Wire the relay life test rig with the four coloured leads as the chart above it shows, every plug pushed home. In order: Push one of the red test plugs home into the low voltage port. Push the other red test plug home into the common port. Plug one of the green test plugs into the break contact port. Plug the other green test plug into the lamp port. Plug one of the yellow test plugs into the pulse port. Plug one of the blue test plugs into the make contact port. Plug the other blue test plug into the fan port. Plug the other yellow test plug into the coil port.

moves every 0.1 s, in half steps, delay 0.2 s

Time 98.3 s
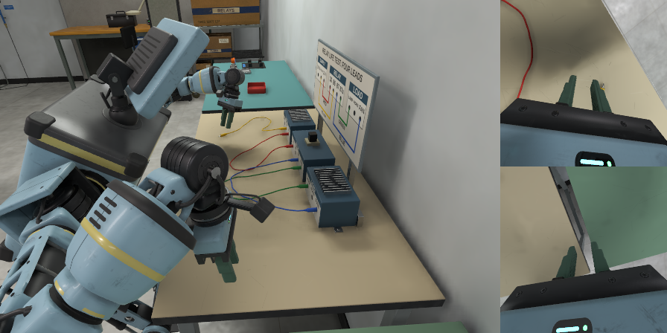C532 R483606336517599499494500400028e424588289 L460636556475594477433500575028e399599576

L489524542
L497522519
L500514504
L502506501500500500500
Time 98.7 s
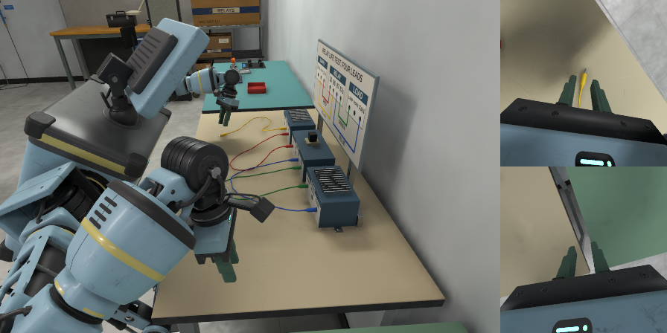C532 R483606337517599499494500400028e424588289 L457640569474594479437500578028e395598576

L500500500
L500500500
L500502500
L500512500
L499524502
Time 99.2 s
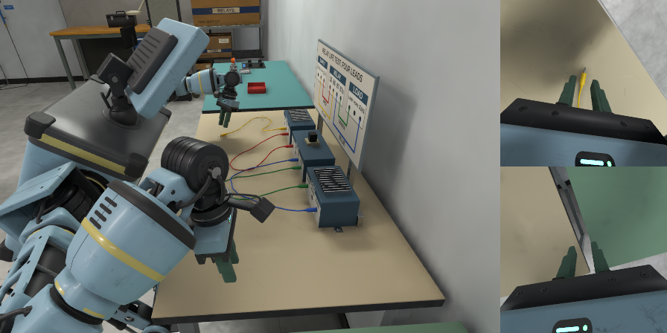C532 R483606336517599499494500400028e424588289 L457641569474594479437500578028e394598576

L497534501
L497540501
L499538502
L499530502
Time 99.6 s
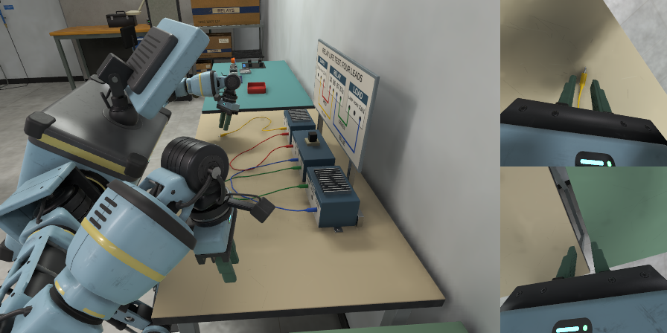C532 R483606336517599499494500400028e424588289 L457646569473594479437500578028e394598576

L500520500
L500512500
hold
hold
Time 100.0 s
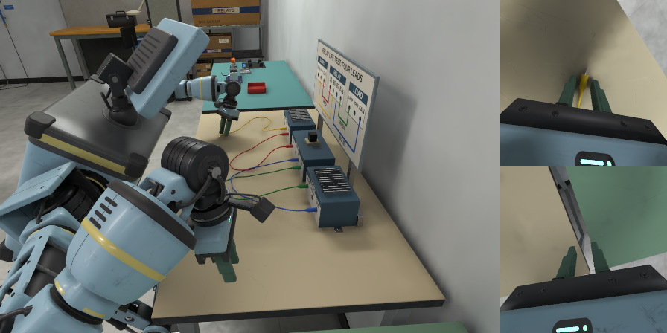C532 R483606336517599499494500400028e424588289 L456653569474594479437500578028e394599576

L500500500499502502472
hold
L500500500500500500500
hold
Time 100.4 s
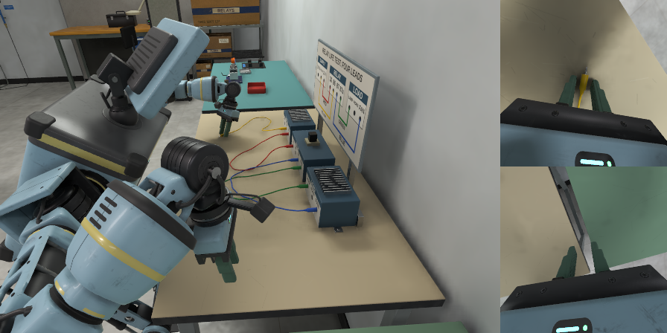C532 R483606336517599499494500400028e424588289 L456653569473594479437500578021e394599576

hold
hold
L500488500
L501474498
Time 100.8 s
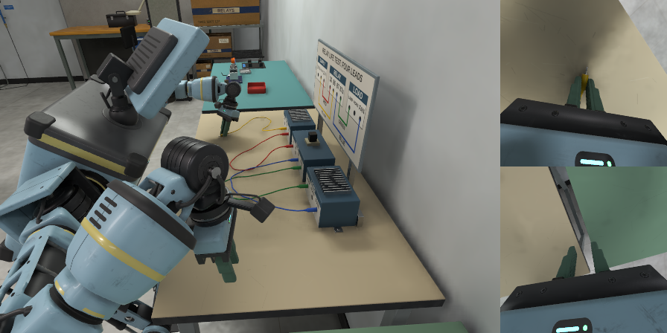C532 R483606336517599499494500400028e424588289 L456653569473594479437500578011e394599576

L504458493500498500500
L508446481500494500500
L516446461500484500500
L524454441500472500500
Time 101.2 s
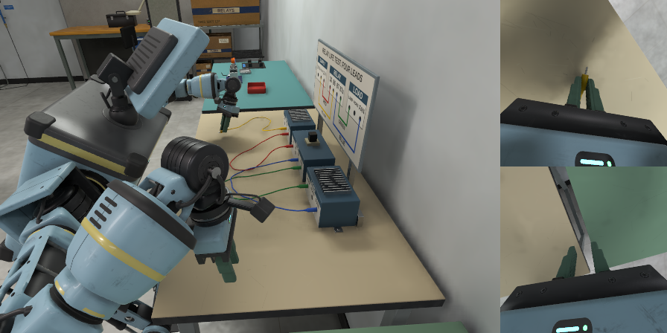C532 R483606336517599499494500400028e424588289 L457647568473594478436500577011e394599576

L537466420500458500500
L550476404498444499500
L561486401497432501500
L565490406499424502500
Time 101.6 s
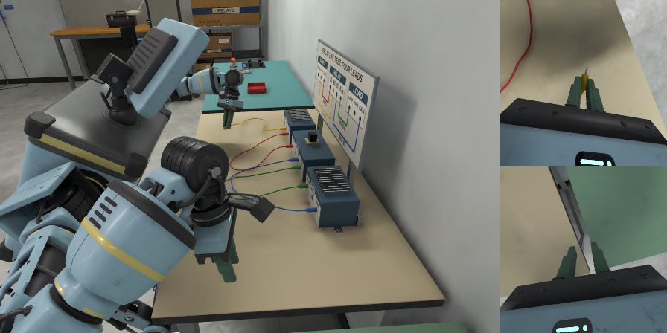C532 R483606336517599499494500400028e424588289 L463637553480594473419500558011e398599576

L571496413500420500500
L575500422499416497500e537502494
L576500432498412499500e538498493
L576500441500408500500
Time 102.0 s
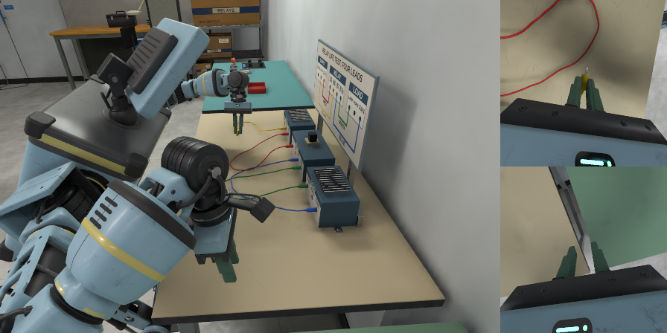C532 R483606336517599499494500400028e424588289 L478636533498594466400499505011e406601575

L573502450500408500500
L571500458501410498500
L565500462501410498500
L560502464501408498500
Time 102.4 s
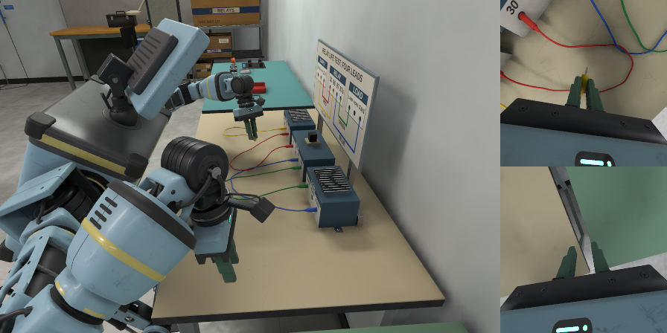C532 R483606336517599499494500400028e425588289 L494636521519594472419499441011e416601573

L554506465500412500500
L552508462498418499500
L550514461500434500500e569500459
L550520461500452500500
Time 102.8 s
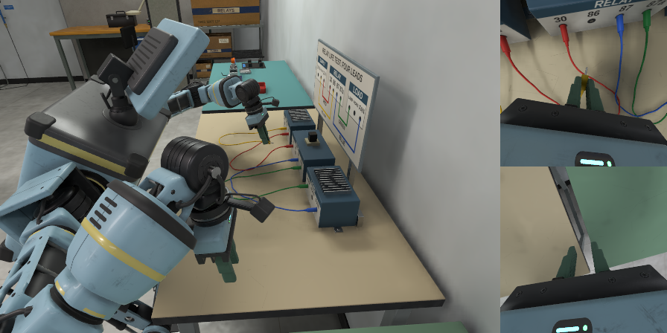C532 R483606336517599499494500400028e425588289 L507637513532594491472500404011e429603567

L550526470501470498500
L545532479500486500500
L535524489500494500500
L522516498
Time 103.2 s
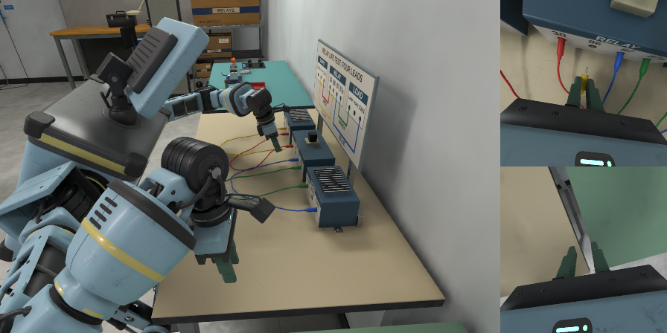C532 R483606336517599499494500400028e424588289 L518641505534594502504500400011e443604558

L511508501
hold
hold
hold
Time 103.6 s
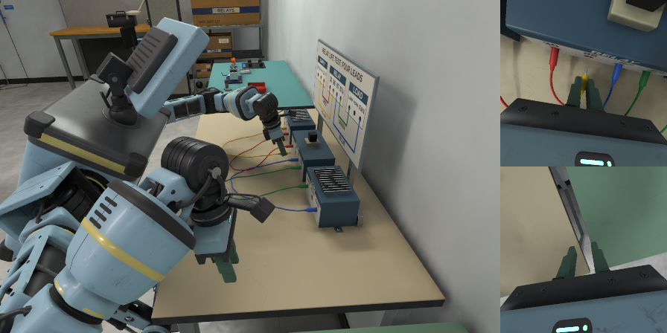C532 R483606336517599499494500400028e424588289 L522644504534594502506500400011e447605555

L504500502499502497500
L509500505499502493500
L513500505
L512500502
L512500499
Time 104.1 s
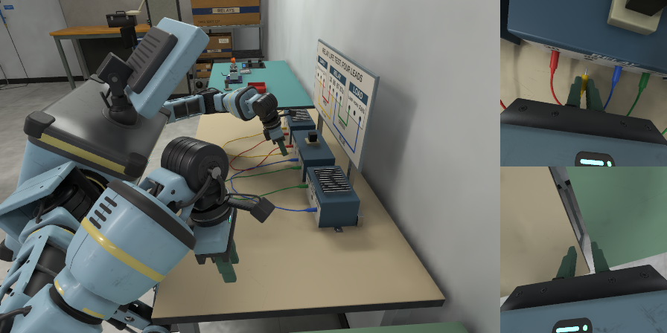C532 R483606337517599499494500400028e424588289 L524644505537593502505500400011e446606555

L512500499
L512500502
L512500502
L515500501
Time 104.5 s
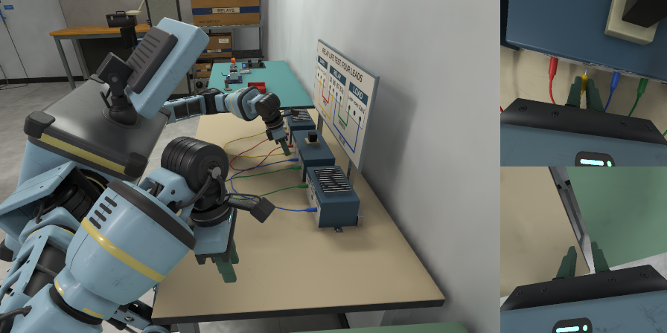C532 R483606336517599499494500400028e424588289 L526645505537593502505500400011e448606554

L520500501
L524500501
L526500502
L526500502
